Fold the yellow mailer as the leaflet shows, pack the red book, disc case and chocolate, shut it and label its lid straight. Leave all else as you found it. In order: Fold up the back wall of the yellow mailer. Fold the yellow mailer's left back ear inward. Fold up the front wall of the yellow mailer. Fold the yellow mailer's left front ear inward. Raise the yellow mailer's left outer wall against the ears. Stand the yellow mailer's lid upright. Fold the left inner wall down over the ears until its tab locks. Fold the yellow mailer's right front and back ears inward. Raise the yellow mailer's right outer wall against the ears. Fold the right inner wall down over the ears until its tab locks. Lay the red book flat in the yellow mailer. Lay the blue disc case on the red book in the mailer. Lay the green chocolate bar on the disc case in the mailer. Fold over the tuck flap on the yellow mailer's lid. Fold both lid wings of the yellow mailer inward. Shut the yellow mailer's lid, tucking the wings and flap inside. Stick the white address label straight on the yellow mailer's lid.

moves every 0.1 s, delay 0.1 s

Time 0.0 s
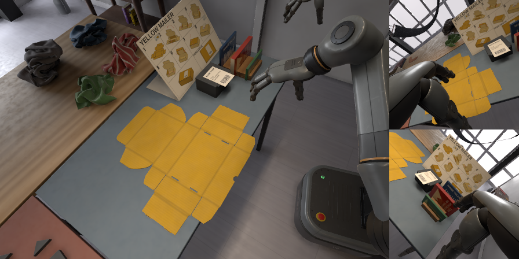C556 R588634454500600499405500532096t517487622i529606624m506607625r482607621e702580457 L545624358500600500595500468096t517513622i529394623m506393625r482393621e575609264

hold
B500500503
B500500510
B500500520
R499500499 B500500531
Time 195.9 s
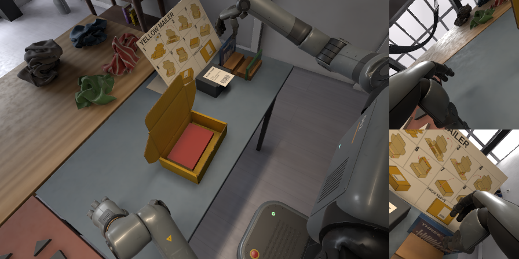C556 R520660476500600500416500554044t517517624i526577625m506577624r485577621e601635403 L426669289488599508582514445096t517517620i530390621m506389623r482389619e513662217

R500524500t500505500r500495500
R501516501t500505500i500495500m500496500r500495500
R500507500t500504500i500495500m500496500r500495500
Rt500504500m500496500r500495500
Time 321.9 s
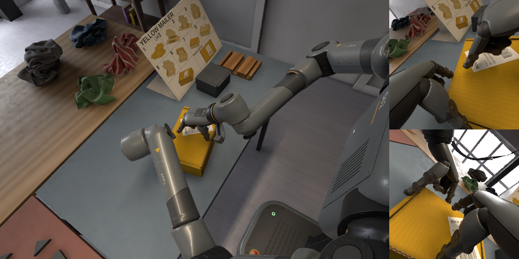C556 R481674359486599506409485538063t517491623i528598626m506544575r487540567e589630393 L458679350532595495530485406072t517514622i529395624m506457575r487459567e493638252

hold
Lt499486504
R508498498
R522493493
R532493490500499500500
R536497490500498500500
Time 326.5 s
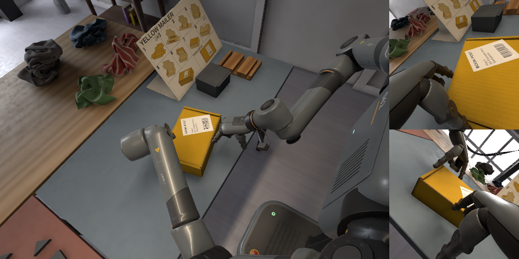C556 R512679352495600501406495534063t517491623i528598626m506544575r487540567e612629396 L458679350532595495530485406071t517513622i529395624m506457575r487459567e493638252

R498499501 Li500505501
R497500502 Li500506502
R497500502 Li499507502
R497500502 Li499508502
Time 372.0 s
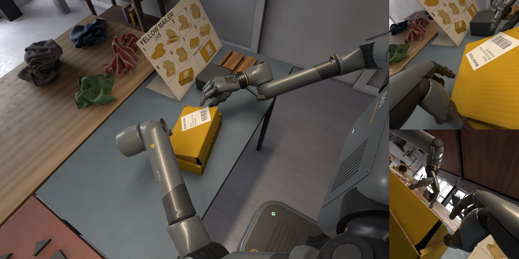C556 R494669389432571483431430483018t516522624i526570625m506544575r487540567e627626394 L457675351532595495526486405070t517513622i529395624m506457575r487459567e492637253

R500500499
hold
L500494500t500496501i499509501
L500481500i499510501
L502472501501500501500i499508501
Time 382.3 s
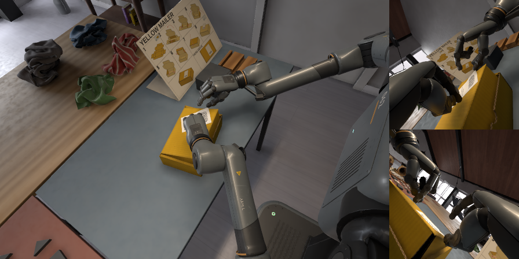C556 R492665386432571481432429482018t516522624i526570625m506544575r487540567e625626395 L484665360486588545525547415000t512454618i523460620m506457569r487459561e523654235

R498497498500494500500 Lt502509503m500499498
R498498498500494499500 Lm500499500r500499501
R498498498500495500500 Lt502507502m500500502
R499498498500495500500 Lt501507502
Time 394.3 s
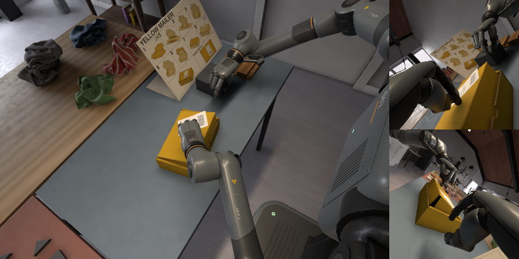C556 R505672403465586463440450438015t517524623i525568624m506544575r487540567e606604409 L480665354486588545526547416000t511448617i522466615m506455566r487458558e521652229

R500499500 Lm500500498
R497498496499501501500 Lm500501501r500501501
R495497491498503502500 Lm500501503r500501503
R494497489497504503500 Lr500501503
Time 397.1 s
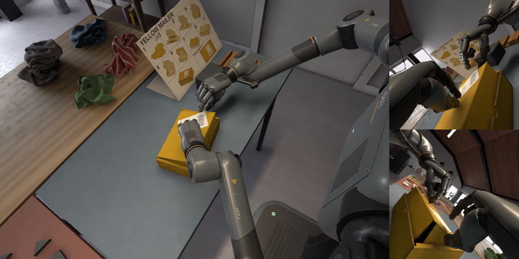C556 R492668383447574460440433455018t516523623i526570625m506544575r487540567e609614405 L480665354486588545526547416000t511462624i524451622m506456567r487459559e521652229

R497500497 Lt506471484i498527483m500500499r500499499
R497499497 Lt505483491i499516490m500500497r500499497
R498498498 Lt503498500i500501500m500500497
R499498499 Lt502506504i501492504m500500497r500499498
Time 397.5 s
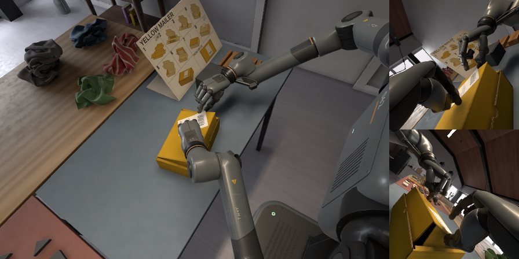C556 R490668382447574460440433455018t516523623i526570625m506544575r487540567e608615405 L480665354486588545526547416000t511447617i522467615m506455567r487458559e521652229

R500498500 Lt501512506i501486506r500499498
R500498500 Lt501512505i501487505m500500498
R499498499 Lt501511505i501489505m500501501r500501501
R499498499 Lm500501503r500502503
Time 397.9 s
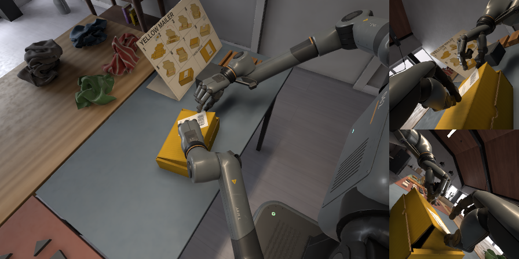C556 R490667381447574460440433455018t516523623i526570625m506544575r487540567e608614405 L480665354486588545526547416000t511452620i523460618m506455564r486457556e521652229

R499498499 Lr500502504
R499498499 Lt501496498i500504498m500500503r500501503
Lt503481492i499517492m500500502
Lt505471485i498527484m500500499r500499500
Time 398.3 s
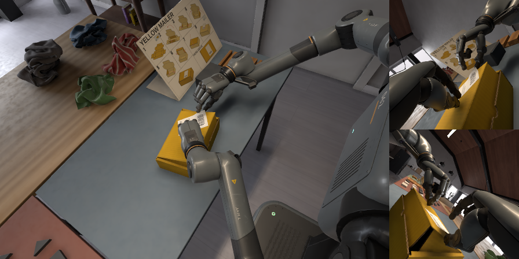C556 R489666381447574460440433455018t516523623i526570625m506544575r487540567e608614405 L480665354486588545526547416000t512461624i524452621m506456567r487459560e521652229

Lt504479490i498519489m500500497r500499497
Lt503494498i500504498
Lt502505503i501492503m500500497
R499499499 Lt501512506i501486506r500499498
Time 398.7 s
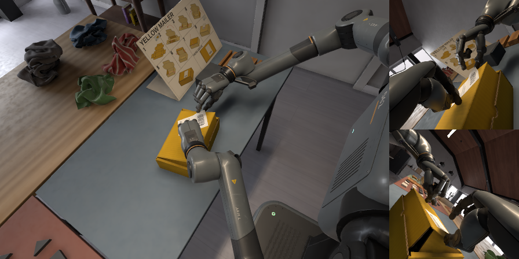C556 R489666381447574460440433455018t516523623i526570625m506544575r487540567e608614405 L480665354486588545526547416000t511449618i522466616m506455566r487458558e521652229

R498498499 Lt501511505
R498497498 Lm500501500r500500501
R498497498 Lm500501502r500501503
R498497499t501500500 Lm500501503
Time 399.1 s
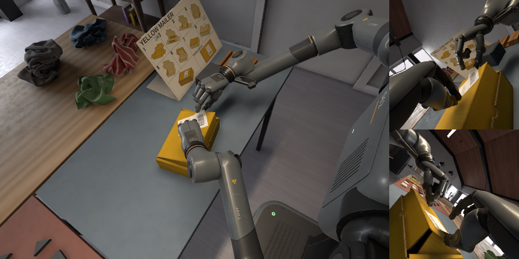C556 R489665380447574460440433455018t516522623i526570625m506544575r487540567e608614405 L480665354486588545526547416000t510458623i523455620m506455564r486457557e521652229

R498498499 Lt501496498i500503498m500501503r500501503
R498498498 Lt502482493i499516492
R498498498 Lt504472485i498526484m500500499r500500499
Lt503480490i498518489m500500497r500499497
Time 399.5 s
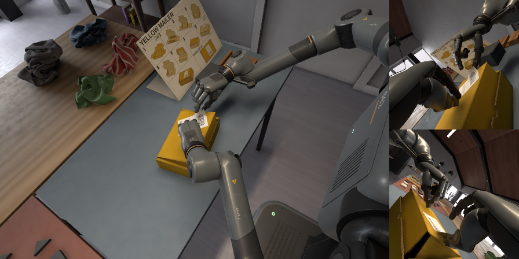C556 R488664380447574460440433455018t517522623i526570625m506544575r487540567e607614405 L480665354486588545526547416000t511459623i524454621m506456567r487458560e521652229

Lt503495498i500503498m500500497
Lt501506504i501491505m500500497r500499498
Lt500512506i501485507r500499498
Lt500511505
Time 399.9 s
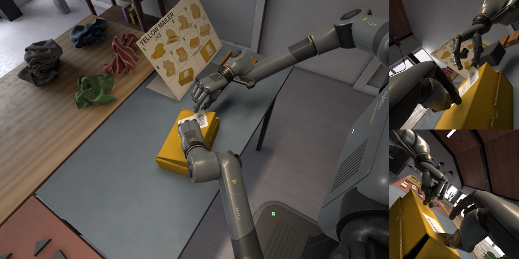C556 R488664380447574460440433455018t517522623i526570625m506544575r487540567e607614405 L480665354486588545526547416000t510450620i523465615m506455565r486457557e521652229

R499500499 Li501490504m500501501r500501501
R498500498 Lm500501503r500501503
R498500498 Lt501496499i500503499m500501504r500502504
R498499498 Lt504482492i499516492r500501503
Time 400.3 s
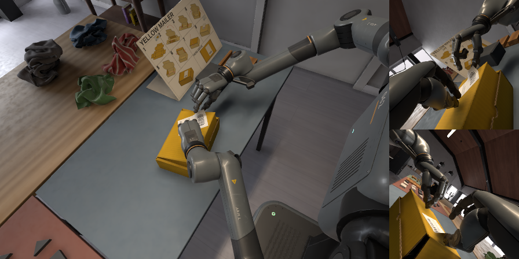C556 R487664379447574460440433455018t517522623i526570625m506544575r487540567e607614405 L480665354486588545526547416000t510461624i524452621m506455565r487458558e521652229

R498499498 Lt506471484i498526485m500501500r500500501
R499500498 Lt505477487i498521487m500500497r500499497
Lt504492495i500507496r500499497
R500500499 Lt502502502i500496503m500500498
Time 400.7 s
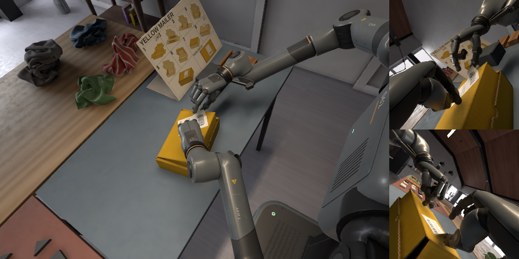C556 R486664378447574460440433455018t517522623i526570625m506544575r487540567e606614405 L480665354486588545526547416000t511447618i522467614m506455566r487458559e521652229

Lt501509506i501489506m500500497r500499498
Lt501512506i501486506r500499498
Lm500501500r500500501
R499500499 Lt501508503m500501503r500501503
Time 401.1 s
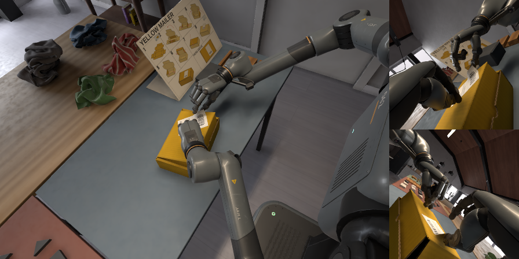C556 R486664378447574460440433455018t517522623i526570625m506544575r487540567e606614405 L480665354486588545526547416000t510453622i523460618m506454563r486457556e521652229

R499500498 Lm500501504
R498500498 Lm500501503r500501503
R498500498 Lt501495498i500504498m500501503
R498500498 Lt503482492i498517492m500500501
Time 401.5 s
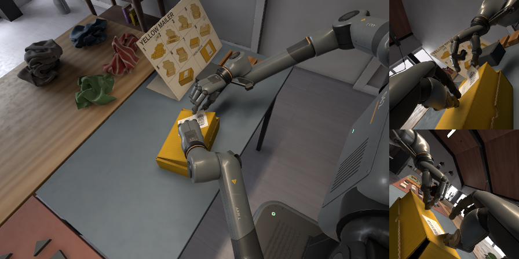C556 R486664378447574460440433455018t517522623i526570625m506544575r487540567e606614405 L480665354486588545526547416000t511461625i524452621m506456567r487458559e521652229

R499500498 Lt505471484i498527484m500500499r500500499
Lt504477488i498522487m500500497r500499497
Lt503491496i499507496m500500497
Lt502502502i500495503m500500497r500499497
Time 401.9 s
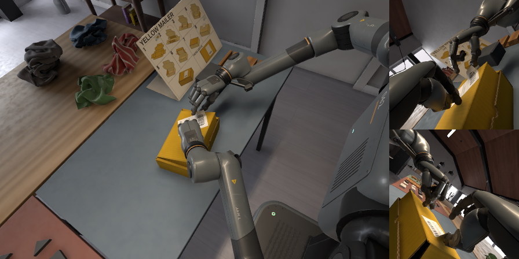C556 R485664377447574460440433455018t517522623i526570625m506544575r487540567e605615405 L480665354486588545526547416000t511447618i522467614m506455567r487458559e521652229

Lt501509505i501488506m500500497r500499498
Rt500503500i500498500 Lt501513505i501485506r500499498
R501501501t500505500i500496500 Lt501512504m500501499r500500501
R502502501 Lt501509503i501491504m500501502r500501503
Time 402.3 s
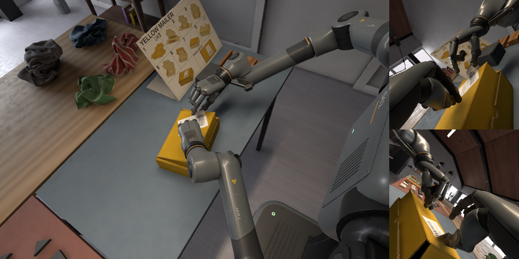C556 R485664377447574460440433455017t517523623i526569625m506544575r487540567e605615405 L480665354486588545526547416000t510453621i523460618m506454564r486457556e521652229

R502502501t500504500i500496500 Lm500501503r500502504
R502502502t500504500i500496500 Lt501496499i500504499m500501504r500501503
R502502502i500496500 Lt503481492i499517491r500501502
R502502501t500504500i500496500 Lt506471484i498527483m500499500r500500499
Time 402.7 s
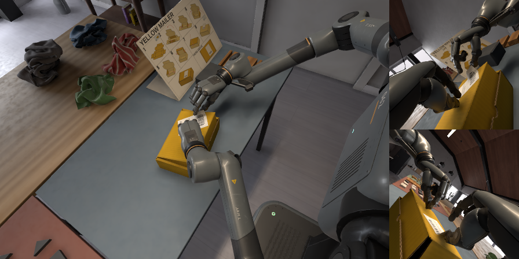C556 R486665378447574460440433455010t517528623i525564625m506544575r487540567e606615405 L480665354486588545526547416000t511461624i524452622m506456567r487458560e521652229

R502502501t500504500i500496500 Lt505476487i498522486m500500497r500499497
R502502501t500504500i500496500 Lt504491496i499507496m500500497r500499497
R502502501t500504500i500496500 Lt502503503i500495504m500500497r500499498
R502502501t500504500i500495500 Lt502510506i501488506r500499498
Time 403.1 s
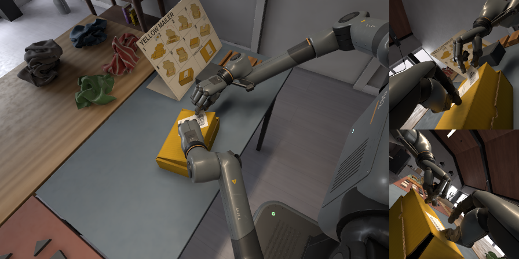C556 R487666378447574460440433455003t517533623i525560625m506544575r487540567e606615405 L480665354486588545526547416000t511448617i522467614m506455566r487458558e521652229

Rt500504500i500495500 Lt501513506i501486506m500500497r500499498
Rt500504500i500495500 Lm500501500r500500501
R500500500t500504500i500495500 Lt501509503m500501502r500501503
Rt500504500 Lm500501504r500502504
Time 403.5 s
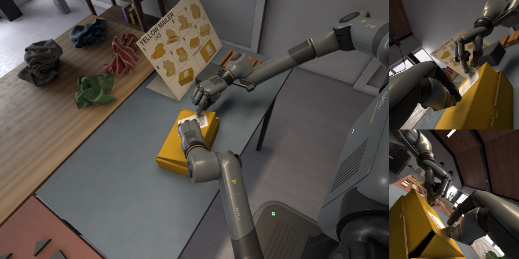C556 R488667379447574460440433455000t517537624i524554625m506544575r487540567e607615405 L480665354486588545526547416000t510456622i523457619m506455563r486457556e521652229

Ri500498500
R500500500t500507498i499492497m500500499r500500499 Lt501489496i499510495m500500503r500501502
Rt502514494i499484492m500500497r500500497 Lt504476489i498522488m500500501
Rt503520491i498479489 Lt505471484i498527483m500500498r500499499
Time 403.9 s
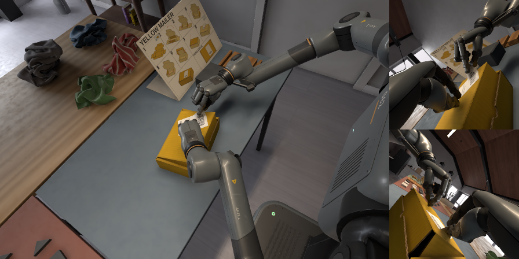C556 R488667379447574460440433455000t517539624i524552625m506544575r487540567e607615405 L480665354486588545526547416000t511460623i524453621m506456568r487459560e521652229

Rt504518492i499483491m500500497r500500497 Lt505483492i499515491m500500497r500499497
R500498500t504516494i499485493m500500497r500500497 L500500500t503498500i500499500m500500497
Rt504513495i499486494m500500497r500500497 Lt502507504i501491505m500500497r500499498
R499497500t504512496i499488495m500500497r500500497 L500501500t501513506i501485507r500499498
